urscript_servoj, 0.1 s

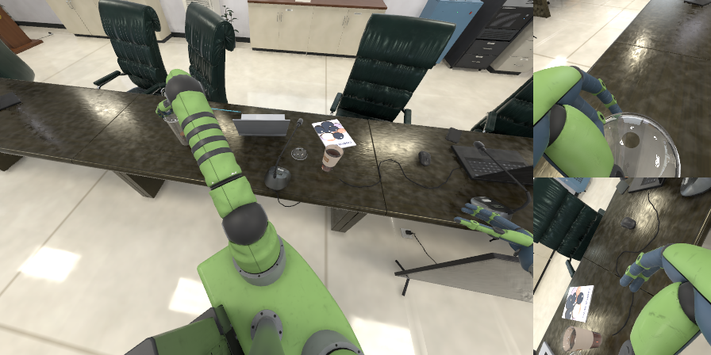R joints 2 16 -2 123 83 32 -35, 581 -94 1124, -1 95 -30, 91 -11 -40, 118, tips 15 -28 141, 23 110 144, 6 110 144. L joints 84 37 2 63 118 -45 -42, 61 1072 966, 9 51 -86, 98 -18 0, 67, tips 16 17 143, 16 -97 144, 7 -34 71. Torso joints 494. Camera 12 59 1595, 32 46 -83, 83 -56 0
servoj([0.0306, 0.2813, -0.0392, 2.1540, 1.4564, 0.5596, -0.6194]) # right
rq_move(0) # right
set_thumb([0.015, -0.028, 0.141]) # right
set_index([0.023, 0.110, 0.144]) # right
set_middle([0.006, 0.110, 0.144]) # right
servoj([1.4576, 0.6544, 0.0300, 1.1050, 2.0580, -0.7783, -0.7393]) # left
rq_move(111) # left
set_thumb([0.016, 0.017, 0.143]) # left
set_index([0.016, -0.097, 0.144]) # left
set_middle([0.007, -0.034, 0.071]) # left
set_torso([0.494])

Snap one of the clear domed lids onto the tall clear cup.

servoj([0.0290, 0.2801, -0.0386, 2.1536, 1.4547, 0.5578, -0.6160]) # right
servoj([1.4540, 0.6777, 0.0238, 1.1025, 2.0507, -0.7746, -0.7250]) # left
rq_move(143) # left
set_thumb([0.015, -0.010, 0.146]) # left
set_index([0.016, -0.071, 0.143]) # left
set_middle([0.007, -0.034, 0.068]) # left
